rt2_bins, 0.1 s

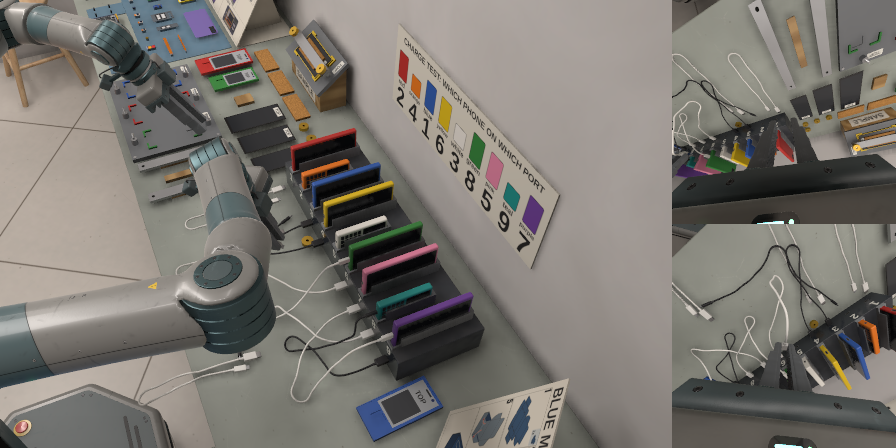R 637 -29 170, 34 2 -94, 64 73 24, 11. L 587 329 210, 51 -14 -85, 26 97 0, 26. Base. Camera 435 -801 1122, 26 60 -75, 92 -40 0

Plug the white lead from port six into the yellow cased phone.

0 132 132 128 141 112 138 255 128 128 128 128 128 128 204 128 128 128
